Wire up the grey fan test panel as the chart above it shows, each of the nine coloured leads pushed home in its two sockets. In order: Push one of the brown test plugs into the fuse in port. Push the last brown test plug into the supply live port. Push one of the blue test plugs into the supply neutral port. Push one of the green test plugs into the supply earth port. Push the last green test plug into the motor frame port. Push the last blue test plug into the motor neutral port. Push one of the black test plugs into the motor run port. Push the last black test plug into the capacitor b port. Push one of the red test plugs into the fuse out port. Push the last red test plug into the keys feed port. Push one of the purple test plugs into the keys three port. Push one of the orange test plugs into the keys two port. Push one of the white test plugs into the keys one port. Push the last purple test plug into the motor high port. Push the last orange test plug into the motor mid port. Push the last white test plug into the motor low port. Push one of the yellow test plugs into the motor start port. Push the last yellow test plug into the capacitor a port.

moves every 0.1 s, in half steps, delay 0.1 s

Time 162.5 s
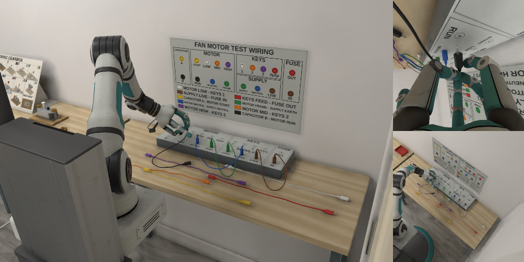C527 R482673596580559510547427550000t500494635i528491647m505504636r495504637l388464629e434568513

hold
hold
hold
R501498498501500498500
R505502503501500491500
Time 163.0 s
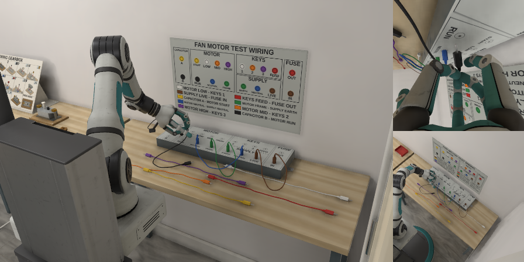C527 R482673596580559510547427550000t500493635i529491647m505504636r495504637l388464629e434568513

R509506508501500484500
R509512508501500484500
R507516505502500487500
R503514502500500493500
R501508498
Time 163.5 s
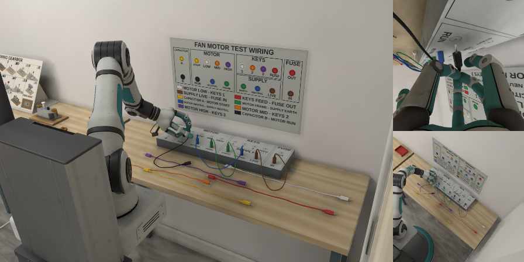C527 R484676598587549511538422549000t500493635i529491647m505504636r495504637l388464629e433574519

R499504497
hold
R501500498
hold
hold
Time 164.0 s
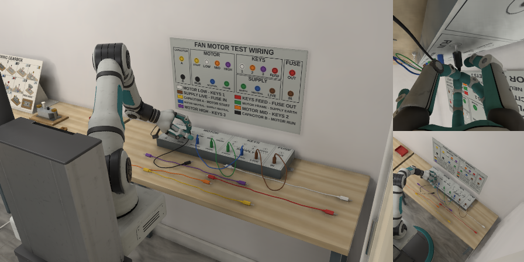C527 R484677598587549510538422550000t500493635i529491647m505504636r495504637l388464629e432575519

hold
hold
hold
hold
hold
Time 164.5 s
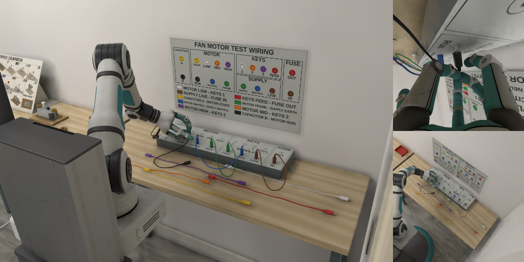C527 R484677598587549510538422550000t500493635i529491647m505504636r495504637l388464629e432575519

R495496497
R488494497
R483492496
R485494497
R485496497
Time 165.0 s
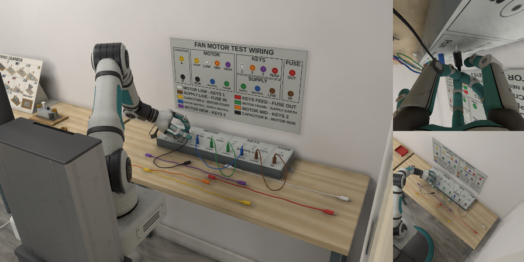C527 R481676598587549510538422550000t500493635i529491647m505504636r495504637l388464629e431574518

R485496497
R485496497
R485498497
R491502499501500503500
R499508497500500507500
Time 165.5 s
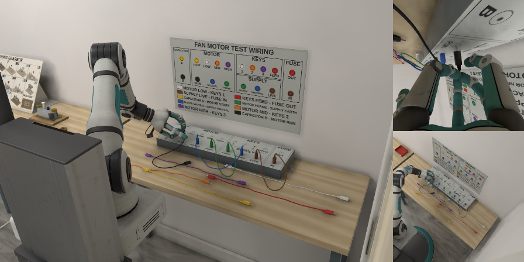C527 R477676598586549511538422550000t500493635i529491647m505504636r495504637l388464629e429574518

R503512495499500512500
R503516495501500513500
R502516497499500512500
R502516497499500512500
R503516495
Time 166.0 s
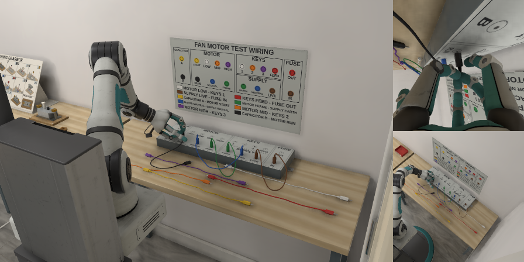C527 R477679597582557511545426550000t500494635i529491647m505504636r495505637l388464629e431572517

R503518495
R502518497
R502516497
hold
hold
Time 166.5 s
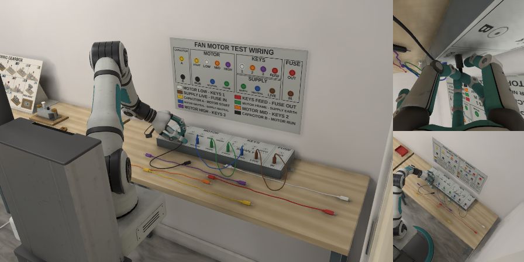C527 R478680597581558511547426549000t500494635i529491647m505505636r495505637l388464629e431573518

hold
hold
hold
R502506497t500498497i568478494m499502496r500502495l499499500
R502500497t500494497i578474487m501506496r497507496
R501496498t500489497i568477479m504509495r495510496
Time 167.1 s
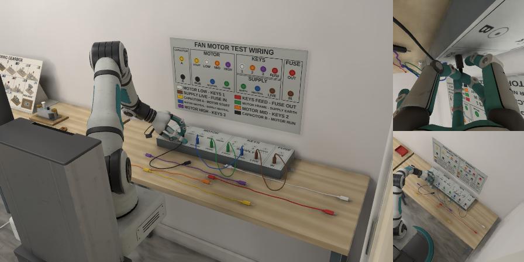C527 R478679597580558511547426549001t500492632i561490652m505507633r493507634l387463629e431572517

R499502497t500489499i556474473m505508498r496509496
R494500498495498504500t500495501i549470468m503504501r498504500
R489496498492498509500i543470466r500500501
R483482496489498519500t500501501i532470467
R480466494489498531500i518476476
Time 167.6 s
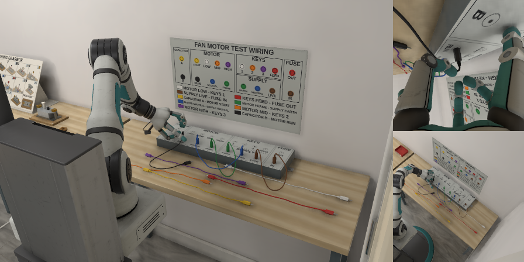C527 R476676597577563511551428547018t500483632i613474631m510514632r490514632l387463629e432568513

R481446492489498541500m500499500
R484438492492500548500i496502505
R490458490497506539500i494506508
R497484491504514529500i493506509
R504500483510528531500
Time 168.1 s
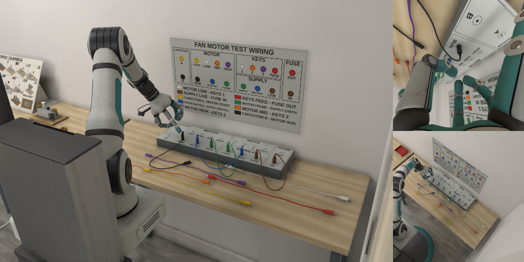C527 R470666595550586506573453549017t500483632i615461626m510513632r491513632l387463629e437559504

R507502476515542539500i499501501
R510504468517552538500
R508504467516560533500
R506506463515568525500
R506508463515572517500
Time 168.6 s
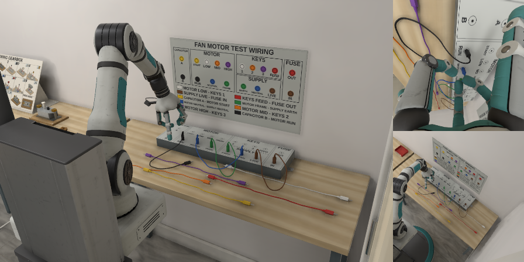C527 R471668587522597503598478496017t500483632i610464632m510513632r491513632l387463629e443556499

R506508463514572512500
R506510463512572511500
R504508462511572512500
R506508463509574511500
R506508463507574512500
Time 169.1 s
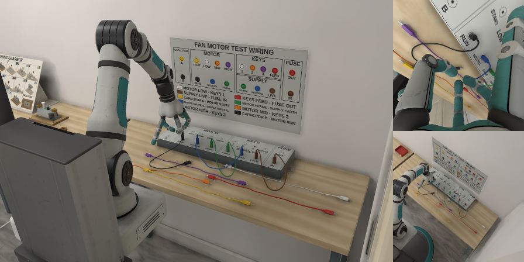C527 R472671578513599502573492433017t500483632i610464632m510513632r491513632l387463629e445553494

R506508463507574512500
R506510463505574511500
R503510463503572509500
R505516465503568509500
R505524465502562508500
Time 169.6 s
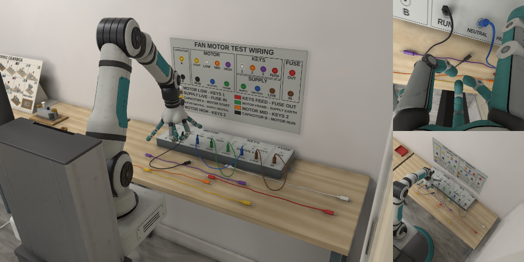C527 R473674569504600501520500402017t500483632i610464632m510513632r491513632l387463629e447551490

R505544467500548507500
R504560473499530504500
R502556479
R502542487500504500500
R500520493
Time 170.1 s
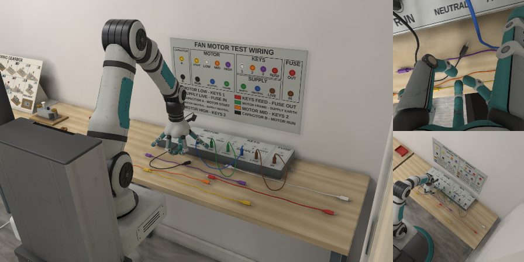C527 R474687563500600500489500401017t500483632i610464632m510513632r491513632l387463629e450554494

R501506496
hold
hold
R499520497502496501500
R498542496502494501500
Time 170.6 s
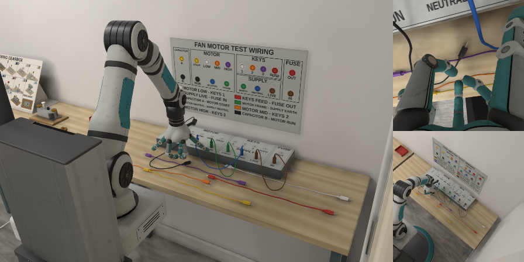C527 R474691562500600500490500401017t500483632i610464632m510513632r491513632l387463629e451555495

R498546496500496500500
R498536499500496500500
R499526497
R499516497
R499508497
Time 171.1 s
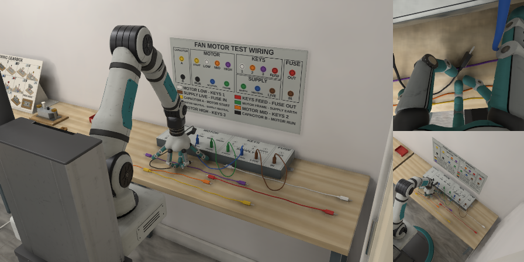C527 R473700562500600500493500400017t500483632i610464632m510513632r491513632l387463629e453559500

hold
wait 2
Rt500503500m498498500r502497500
Rt500505500m497496500r503496500
Rt500505500r503496500
Rt500505500m497496500r503496500
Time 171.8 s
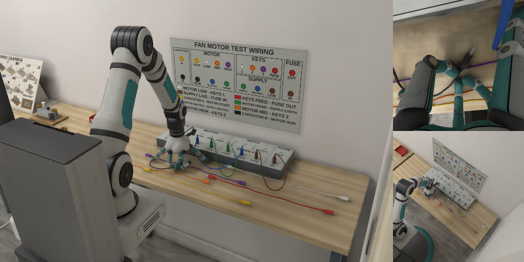C527 R473700562500600500493500400010t500487633i610464632m508511633r493511633l387463629e453559501

Rt500505500m497496500r503496500
Rt500505500m496496500r503495500
Rt500505500m495495501r504494501
Rt500505500m495495501r505494500
Rt500501499m495494499r506493498
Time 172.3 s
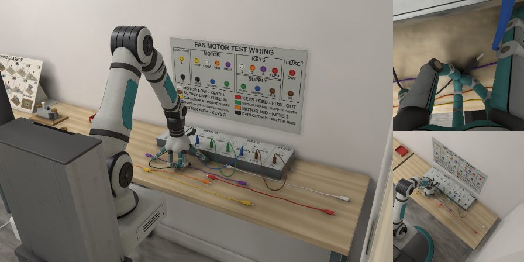C527 R473700562500600500493500400000t500493635i610464632m505506636r494506637l387463629e453559501

Rt500506495m495495496r506494495
R501502498t500513488i500500499m491489489r510489489l503501503
Rt500519481i497501502m487485483r514485482l506502505
R501496498t500520481i495502504m486484482r514484482l507503506
R499490497i496501503l506502505
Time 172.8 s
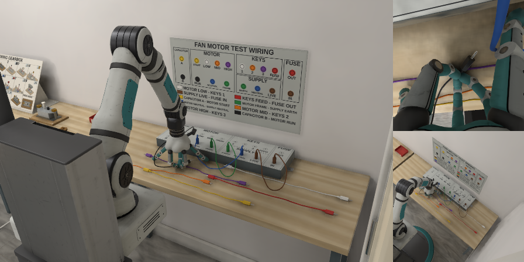C527 R474700562500600500492500400000t500493634i605466636m505504636r495504636l392465633e453559500

R498476496i498501502l506502505
R497460498i499500500l506502505
R496444499r514484481l506502504
R494434498i499500501l503501502
R494436498i495502503
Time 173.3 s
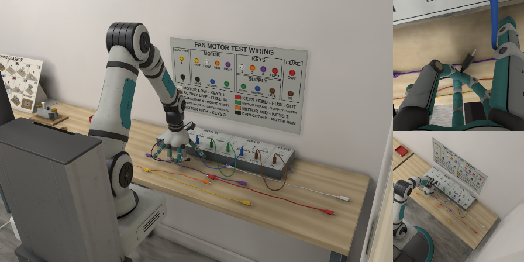C527 R473690562500600501492501400000t500493634i600467640m505504636r495504637l401468640e450553494

R494444498l503501502
R497460498i497501502
Ri497501501
R501496498
hold
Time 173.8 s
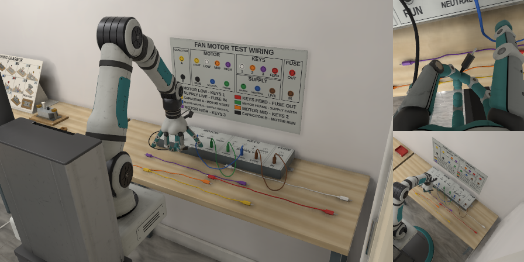C527 R471680562500600500492500400000t500493634i594470643m505504636r495504637l404469642e448551489

Ri496501502
hold
hold
Ri497501501l495498496
Ri491503503
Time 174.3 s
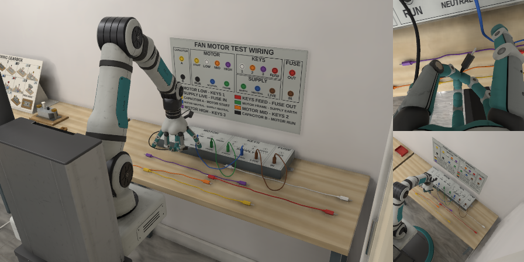C527 R472680562500600500492500400000t500493634i589471645m505504636r495504637l404469642e448551489

Ri484505506l495498496
Ri484505505l493498494
Ri484505504l492498494
Ri483506503l492498493
Ri483506502l493498494
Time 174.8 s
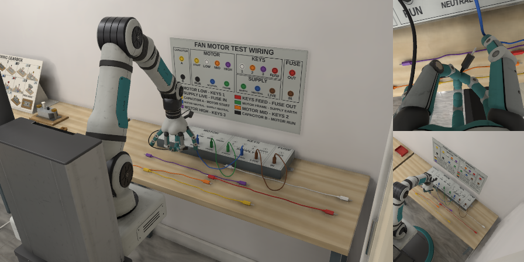C527 R472680562500600500492500400000t500493634i569477651m505504636r495504637l394466634e448551489

Ri484505501
Ri486505501
Ri487504501
Ri488504500
Ri487504499
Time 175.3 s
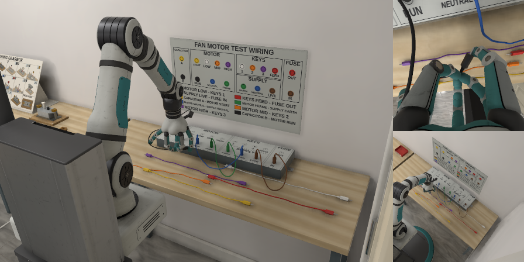C527 R472680562500600500492500400000t500493634i547485654m505504636r495504637l389464630e448551489

Ri487504499
Ri488504499
Ri489503499
Ri489503498
Ri488503498
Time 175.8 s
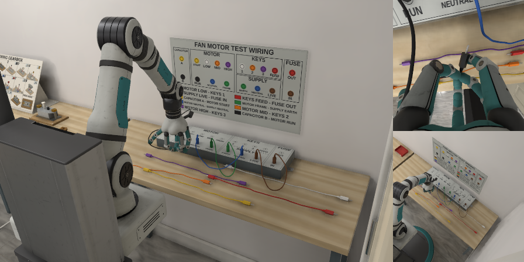C527 R472680562500600500492500400000t500493634i530491653m505504636r495504637l389464630e448551489

Ri488503497
Ri488503496
R499498497500498500500i487503495
R499494502501490498500i487502495
R498488506501480498500i488501495
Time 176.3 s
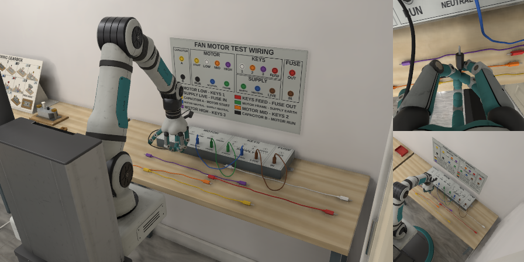C527 R471680562500600500494500400000t500494635i515496648m505504636r495504637l389464630e448550489

R495478511499462497500i489501496
R494472515501446496500i489501496
R491470520500438490500i489501496
R489470524498434484500i487501494
R486476527496434478500i485502492
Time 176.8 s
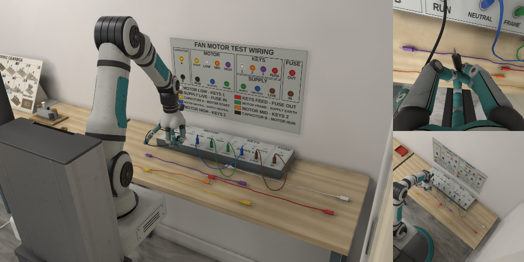C527 R470674567506600501538499407000t500496633i511496648m505504636r495504637l389464630e445550488

R487480530494434474500i485502491
R487482530491436470500i485502491
R485482529490438469500
R485482529485438468500i485502491
R485482529483438469500
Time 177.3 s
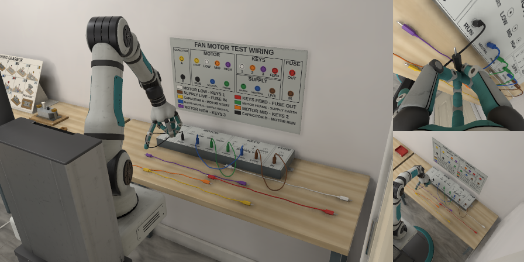C527 R466669576530595504581476447000t500496633i510497648m505504636r494504637l389464630e438551491

R485482529478440468500
R485482529475442469500
R486482531471444468500
R487484530469446467500
R489486534468450466500
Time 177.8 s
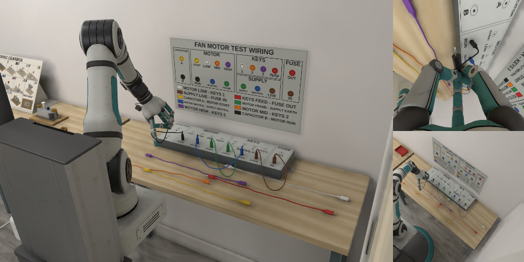C527 R463664586557582507581443511000t500496633i510497648m505505636r494504637l389464630e432554498

R492488540468454466500
R496496555473464465500
R503506567479474467500
R509524562485482473500
R513540548490490479500
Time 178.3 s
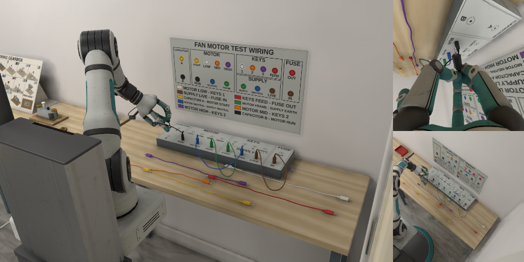C527 R463664600576565509554430546000t500496633i510497648m505505636r494504637l388464630e426567512

R512544528497494486500
R510538510
R506520499
hold
hold
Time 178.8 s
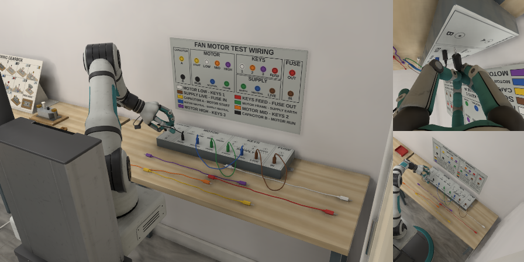C527 R465673605580559511547427550000t500496633i510497648m505505636r494504637l388464630e426574518

R501498498
Ri499498498
Ri506496501
Ri506496501
Ri506496500
Ri507497500
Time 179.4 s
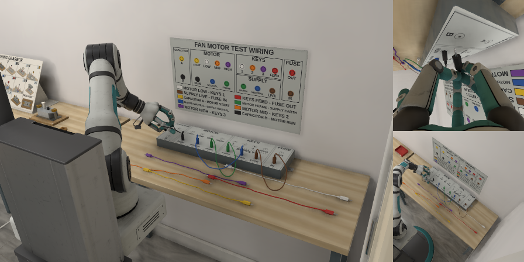C527 R465673605580559511547427550000t500496633i515494648m505505636r494504637l388464630e426574518

Ri507499500
Ri507499500
Ri508499500
Ri506498500
hold
